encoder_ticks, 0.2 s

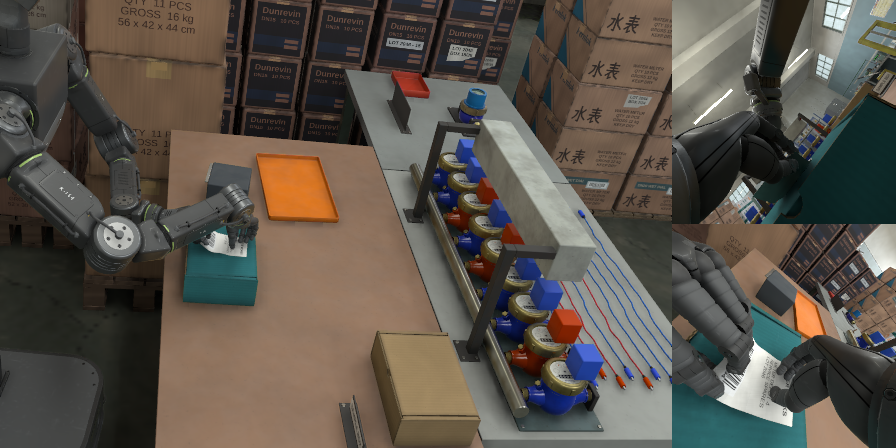R joints 55 27 -62 80 79 -62 -35, 552 -40 931, 0 1 -100, 25 97 1, 17, tips 13 26 103, 17 55 105, 3 56 104, -11 59 102, -23 61 92. L joints 28 17 -80 101 115 65 -100, 482 -64 948, 85 -7 -52, -48 29 -83, 1, tips 14 -30 104, 23 -42 105, 3 -44 103, -10 -41 101, -22 -43 91. Torso joints 791. Base. Camera 526 -1578 2053, 14 82 -55, 98 -5 18
2678,2352,1345,2961,2944,1341,1647,17,13,26,103,17,55,105,3,56,104,-11,59,102,-23,61,92,2366,2239,1140,3201,3357,2793,910,1,14,-30,104,23,-42,105,3,-44,103,-10,-41,101,-22,-43,91,791,0,0,2048

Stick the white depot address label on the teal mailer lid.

2675,2350,1340,2952,2940,1341,1643,24,13,22,104,17,58,105,4,57,105,-11,60,102,-23,61,92,2368,2239,1142,3206,3362,2793,903,23,13,-17,104,22,-57,105,3,-57,105,-10,-53,101,-23,-56,92,790,0,0,2048
